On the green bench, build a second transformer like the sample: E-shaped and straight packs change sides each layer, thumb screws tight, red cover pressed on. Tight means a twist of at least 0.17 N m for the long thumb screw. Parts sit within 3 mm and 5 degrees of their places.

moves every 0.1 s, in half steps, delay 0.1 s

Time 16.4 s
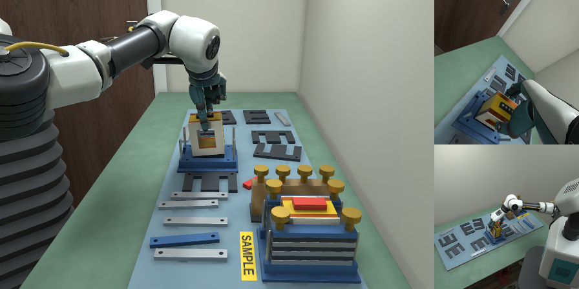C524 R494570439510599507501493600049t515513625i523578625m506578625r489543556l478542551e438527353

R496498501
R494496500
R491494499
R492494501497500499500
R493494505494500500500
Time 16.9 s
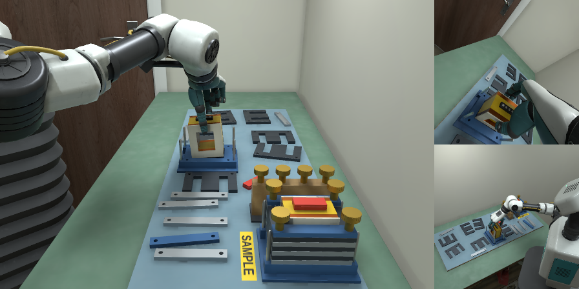C524 R494571439510599507501493600049t515513625i523578625m506578625r489543556l478542551e437528353

R497496510489500500500
R498496511489500500500
R499498509492500503500
R502498506498500505500
R505502502499500504500
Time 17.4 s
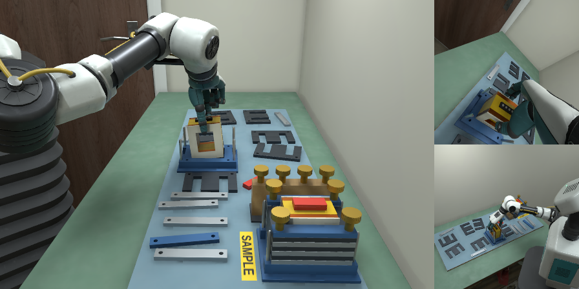C524 R494572440509600500501500600049t515513625i523578625m506578625r489543556l478542551e436535360

R504502501500500506500
R503502501
R501500502499500504500
R501498502
R501498502499500503500
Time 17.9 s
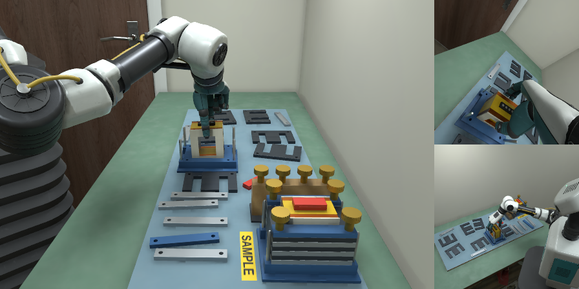C524 R495575440505600500501500600049t515513625i523578625m506578625r489543556l478542551e436538363

R501500502501500502500
R501502502501500502500
R500498500501500502500
hold
hold
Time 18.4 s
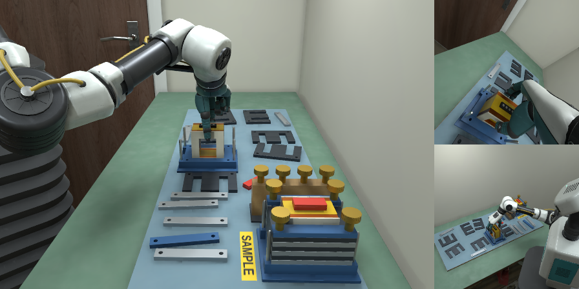C524 R496576440503600500501500600049t515513625i523578625m506578625r489543556l478542551e436539365

R498492501
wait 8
R498496501t500521497i500490499m500489498
Rt500502500i500499500m500499500
Rt500498500i500502500m500502500
Rt500496500i500504500m500504500
Rt500491499i500509500m500509500r500499502l500499501
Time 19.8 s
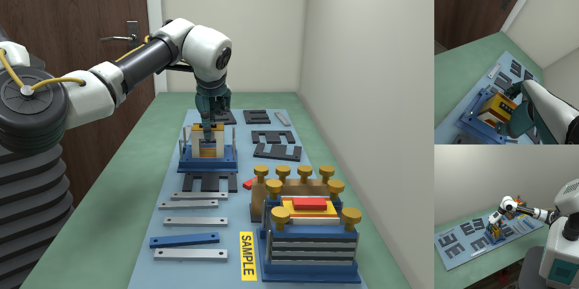C524 R496576440503600500501500600054t515511625i524580625m506580626r489543556l478542551e437539365

Rt500490499i500511500m500511500r500499504l500499502
Rt500495500i500506500m500506500l501498505
Ri500501500r500499506l501499503
R496488501t500502500r500500504l501498505
R497470503r500500504
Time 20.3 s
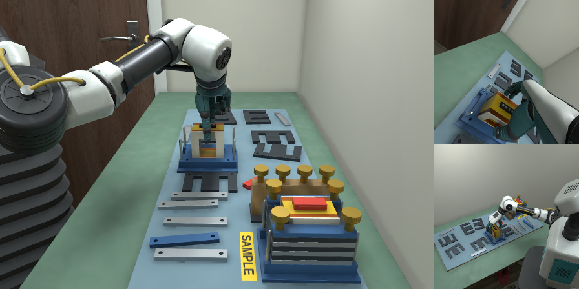C524 R495576440503600500501500600070t515503625i524589626m506589626r490541562l478540555e437538365

R499460503r500500502l501499504
R499472503t500501500r500500502
hold
Rr500499501
hold
Rr500499501
hold
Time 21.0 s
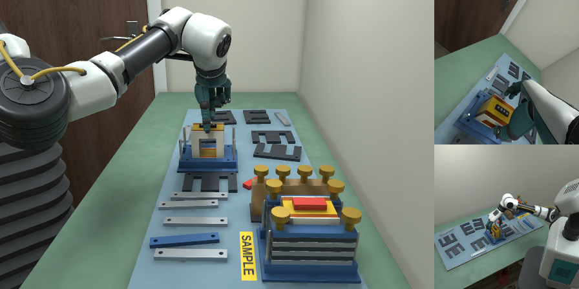C524 R495571440503600500501500600069t515505624i524589626m506589626r490540566l479539559e439536363

hold
R501498502
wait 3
Ri500501500m500499500
Rt500496500i498505500m499490498
Rt500490500i495511500m499469483
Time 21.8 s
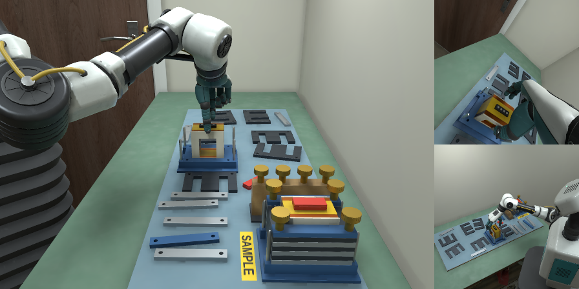C524 R496571440502600500501500600069t515505624i524589626m506589626r490540566l479539559e439536363

Rt500485500i493514499m499460464
Rt500486499i493512498m501467453
Ri496506498m501484466
hold
Rm500499495
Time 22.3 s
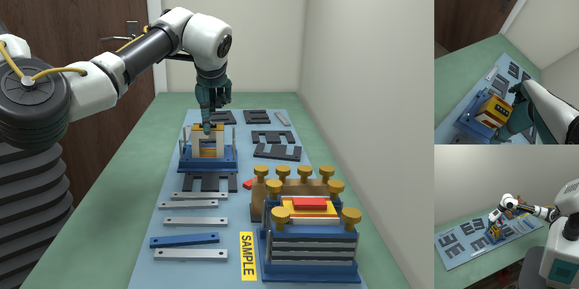C524 R496571440503600500501500600071t515488623i515604624m506544577r490540566l479539559e439536363

hold
R498492501t500514502i500490501m500500499
R502480499500504500500t500516502i500488501
R506476494500514500500i500488500
R514482484500526500500i500490491
